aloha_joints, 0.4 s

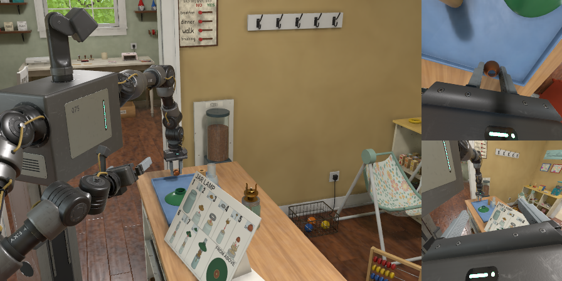R joints 28 50 -26 142 -42 19 -125, 315 -86 1241, -11 99 -7, 94 13 31, 110. L joints 44 92 -131 80 -2 12 -140, 70 733 839, 1 0 -100, -74 -67 -1, 34. Torso joints 879. Camera 909 -1031 1712, -33 88 -34, 94 34 -1
[0.761, 1.613, -2.285, 1.399, -0.041, 0.201, -2.438, 0.31, 0.491, 0.874, -0.457, 2.487, -0.737, 0.335, -2.178, 1.00, 0.879]

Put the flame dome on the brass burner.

[0.779, 1.757, -1.902, 1.741, -0.447, -0.022, -2.298, 0.25, 0.492, 0.876, -0.461, 2.487, -0.734, 0.335, -2.179, 1.00, 0.880]
